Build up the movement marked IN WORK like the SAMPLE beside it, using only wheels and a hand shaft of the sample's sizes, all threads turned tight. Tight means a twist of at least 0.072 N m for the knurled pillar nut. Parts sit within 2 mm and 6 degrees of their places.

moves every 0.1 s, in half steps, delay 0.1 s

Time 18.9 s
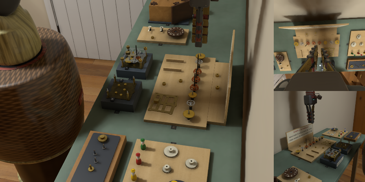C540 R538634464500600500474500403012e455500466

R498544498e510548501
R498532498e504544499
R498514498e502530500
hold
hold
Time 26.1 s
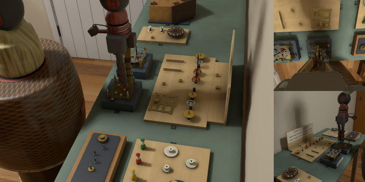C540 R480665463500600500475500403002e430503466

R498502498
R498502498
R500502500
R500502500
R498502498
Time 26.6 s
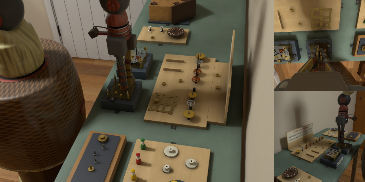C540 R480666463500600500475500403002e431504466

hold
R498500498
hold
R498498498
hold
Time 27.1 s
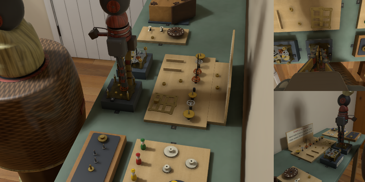C540 R480667463500600500475500403002e432505466

hold
R498500498
R498502498500500500510
R498500498500500500506
R498498498
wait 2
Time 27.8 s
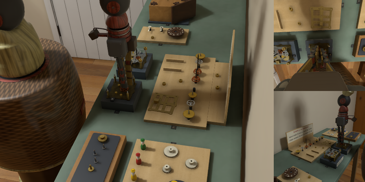C540 R480667463500600500475500403010e432505466

hold
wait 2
R498482498
R498464498
R498438498
R500422498
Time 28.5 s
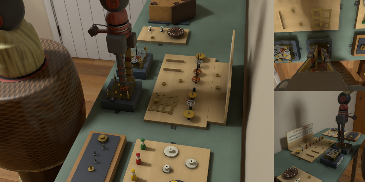C540 R480663463500600500475500403012e429503466

R513430490500504500500
R531452478500508500500
R559478460500514502500
R586492444500520502500
R602498432500528500500
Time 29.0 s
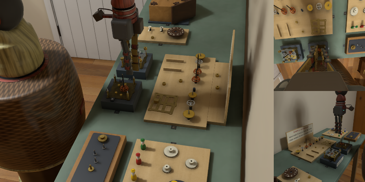C540 R488650458500600500468500405012e422499465

R606498428498534500500
R604498428498536498500
R604496428498536498500
R600496432500530498500
R591500438500524498500
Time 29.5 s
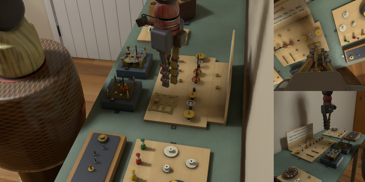C540 R515651440499600500442500419012e443506458

R569512455498516498500
R543528472498510498500
R517548488
R501562496
R496558501
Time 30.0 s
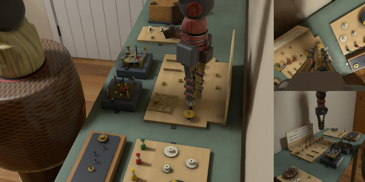C540 R529658431499600500434499425012e456514451

R498542502
R500520502
R498506500500502498500
hold
R496496501
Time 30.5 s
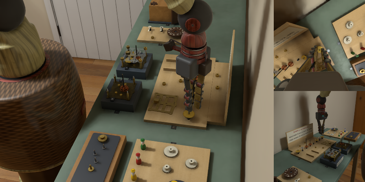C540 R529666432500600500433500426012e461518450

hold
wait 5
R498496502
hold
hold
hold
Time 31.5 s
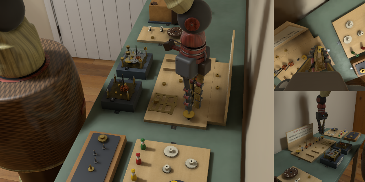C540 R529666432500600500433500426012e461518450

R498508500
R498520500
R496528501
R498526500
R498514500
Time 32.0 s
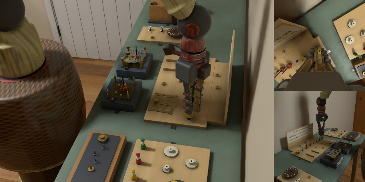C540 R529670432500600500433500426012e463520450

hold
hold
R496496501500500500488
R498498500
hold
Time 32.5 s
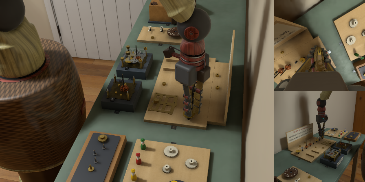C540 R529672432500600500433500426012e464521449

hold
hold
hold
hold
hold
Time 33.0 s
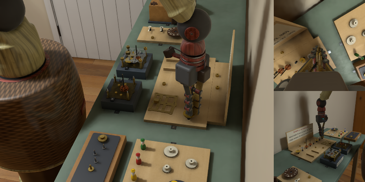C540 R529672432500600500433500426002e464522449

R498496500
hold
hold
hold
R498482500
R498466500
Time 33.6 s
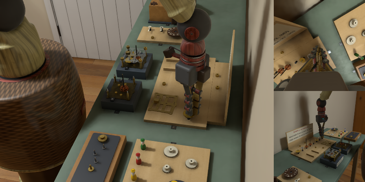C540 R529672432500600500433500426002e464522449

R498436500
R498416500
R500404500
R494412503
R483436510
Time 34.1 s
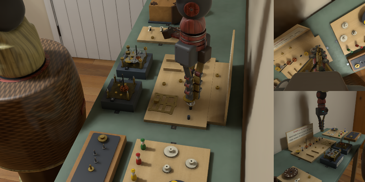C540 R529654432501600500433500426002e456513452

R465464523
R439484542
R417490557
R400496568
R396496570
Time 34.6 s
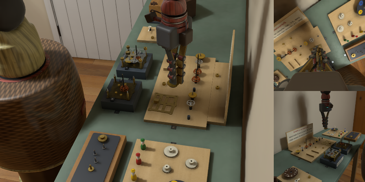C540 R515648441500600499433500426002e443506457

R396498570
R396498570
R396498570
R398498568
R409498560
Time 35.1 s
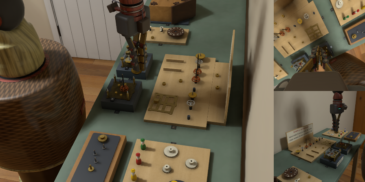C540 R491648458501600499433500426002e423499465

R424502548
R450520533
R472540516
R491558505
R498564500
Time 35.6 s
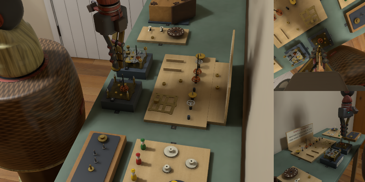C540 R475654469500600500433499426002e414498468

R498556498
R498538498
R496516499
hold
hold
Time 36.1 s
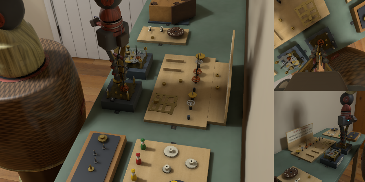C540 R475665469500600500433500426002e426503468

R500498498
hold
hold
hold
hold
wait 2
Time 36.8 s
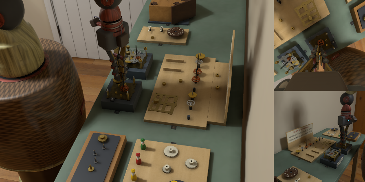C540 R475665469500600500433500426002e426503468

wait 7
R497500496
R497504496
R498506498
R498504498
R498502498
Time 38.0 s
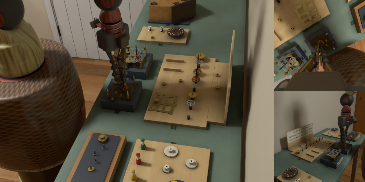C540 R475666469500600500433500426002e427504468

R498502498
hold
R498502498
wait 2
R498498498
R498494498
R498492498
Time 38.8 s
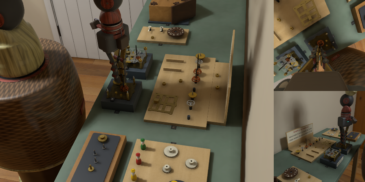C540 R475667469500600500433500426002e428504468

hold
hold
hold
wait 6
R500500500
hold
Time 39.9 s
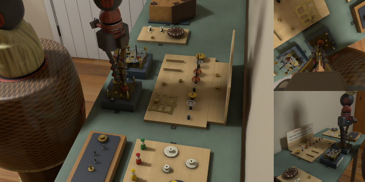C540 R475666469500600500433500426002e427504468

R498500498
R498500498
hold
hold
hold
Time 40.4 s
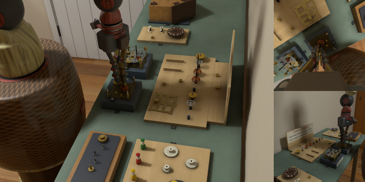C540 R475667469500600500433500426002e428504468

R498498498
R497498496
hold
R498500498
hold
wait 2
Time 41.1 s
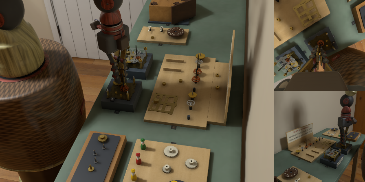C540 R475667469500600500433500426002e429504468

R498498498
R498502498500500500510
R498502498500500500506
hold
hold
hold
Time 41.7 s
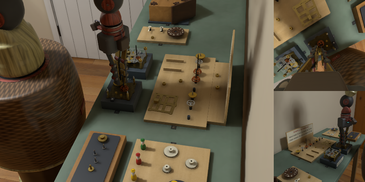C540 R475668469500600500433500426012e429505468

hold
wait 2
R498482498
R498464498
R500438498
R500422500
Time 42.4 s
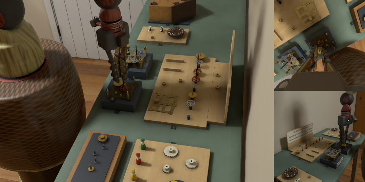C540 R475663469500600500433500426012e426503468

R511428505500502500500
R526448513500506500500
R556474527500512502500
R584490539500518502500
R601500549500526500500
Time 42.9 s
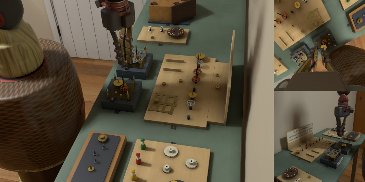C540 R483650473500600499429500430012e417498469

R608498554500534498500
R610494556502542498500
R610494556502548498500
R612496556502550498500
R614498556502550498500
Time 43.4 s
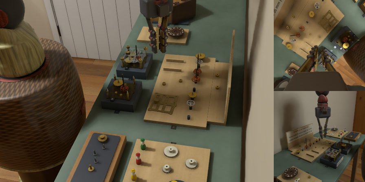C540 R511651487499600499409499458012e439504475

R614498556502546498500
R612498554502540498500
R604496553502532498500
R593498546502524498500
R567510534501516496500
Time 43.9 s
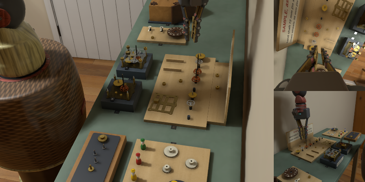C540 R539651502498600499400498491012e459514482

R541528519501510496500
R515550506
R502562500
R498556498
R498540498
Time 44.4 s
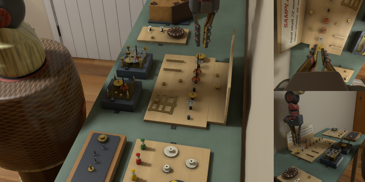C540 R547662506499600500400499498012e469523486

R496520499
hold
hold
hold
hold
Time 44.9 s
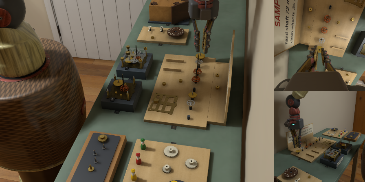C540 R547666506500600500400500498012e471526486

R498508498
R498520498
R498528498
R500524498500500500500
R498514498
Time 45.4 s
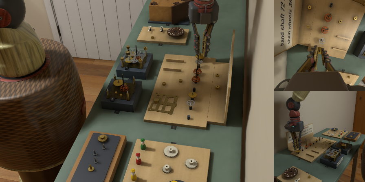C540 R547670506500600500400500498012e473528487

hold
hold
R496496499500500500488
hold
hold
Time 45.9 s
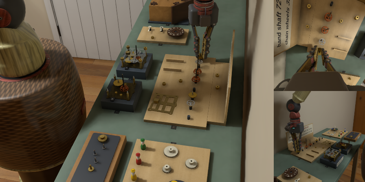C540 R547672506500600500400500498012e474529487

hold
hold
hold
hold
hold
